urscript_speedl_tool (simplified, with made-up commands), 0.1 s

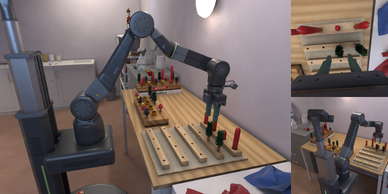R 303 378 757, 0 100 1, 23 1 -97, 46. Base. Camera 550, 0 35 94, 100 1 0

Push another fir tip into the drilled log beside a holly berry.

speedl(in_tool([0.000, -0.001, 0.007, 0.00, 0.00, 0.00]), a=5)
rq_move(148)
set_base([0.000, 0.000, 0.00])
